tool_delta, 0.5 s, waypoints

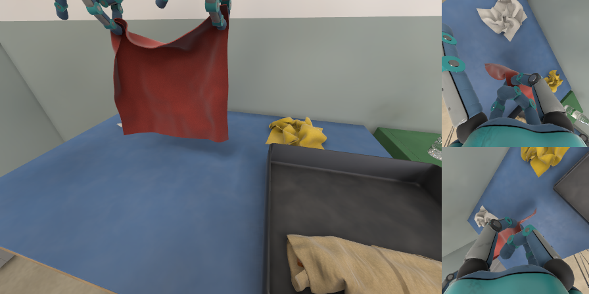R 3 -12 325, 10 87 47, -30 48 -82, 0, tips 0 -6 122, -18 0 79, 0 7 122, -101 0 103. L -183 -10 373, 9 89 44, 11 -45 88, 0, tips 0 -1 117, 98 0 106, 0 -13 126, 17 0 79. Base. Head 11 35. Camera 277, 0 58 81, 100 0 0

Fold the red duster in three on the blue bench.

R502517531498500500500t500504497i500500500m500496498r500500500 L506488537497500500501t500500499i499500501m500503499r500500500 B500500500 E500500
